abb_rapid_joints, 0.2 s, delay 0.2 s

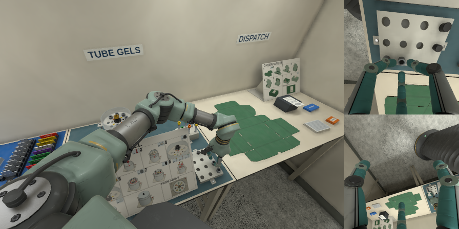R joints 6 115 19 106 -106 133 65, 309 -462 1345, 0 0 -100, 0 100 0, 142, tips 0 -82 147, 71 41 147, -71 41 147. L joints 79 17 -105 77 -121 84 126, 544 79 921, 0 0 -100, 4 100 0, 27, tips 0 22 147, 19 -11 147, -19 -11 147. Torso joints 505. Base. Head 33 40. Camera 97 44 1549, 64 41 -65, 54 -84 0
T_ROB_R: MoveAbsJ [6.0,115.2,19.2,106.3,-106.4,132.6,65.0], vmax, fine, tool0;
T_ROB_R: g_MoveTo 142.1;
T_ROB_R: Set_thumb [0.0,-81.8,146.7];
T_ROB_R: Set_index [70.7,40.8,146.7];
T_ROB_R: Set_middle [-70.7,40.8,146.7];
T_ROB_L: MoveAbsJ [79.3,17.1,-104.5,76.6,-120.7,83.6,125.9], vmax, fine, tool0;
T_ROB_L: g_MoveTo 27.1;
T_ROB_L: Set_thumb [0.0,21.5,146.8];
T_ROB_L: Set_index [18.8,-10.9,147.0];
T_ROB_L: Set_middle [-18.6,-10.7,146.9];
Set_torso [504.5];
Set_base [0.0,0.0,0.0];
Set_head [32.8,40.1];

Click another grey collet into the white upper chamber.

T_ROB_L: MoveAbsJ [76.7,16.2,-104.7,73.8,-121.3,81.6,125.4], vmax, fine, tool0;
T_ROB_L: g_MoveTo 27.4;
T_ROB_L: Set_thumb [0.0,22.1,147.1];
T_ROB_L: Set_index [19.0,-11.1,147.1];
T_ROB_L: Set_middle [-18.0,-10.5,146.6];
